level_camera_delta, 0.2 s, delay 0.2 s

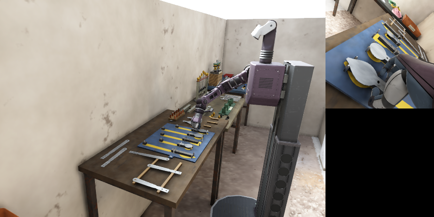R 248 622 1375, 1 100 -2, -49 -1 -87, 18, tips 14 18 91, 15 60 91, 5 36 60, -8 34 52, -18 33 47. Base. Camera 1462, 0 32 95, 100 -1 0

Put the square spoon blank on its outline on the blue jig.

R499478508500500500499t500500500i500500500m500500502r500500502l500500502 B500500500
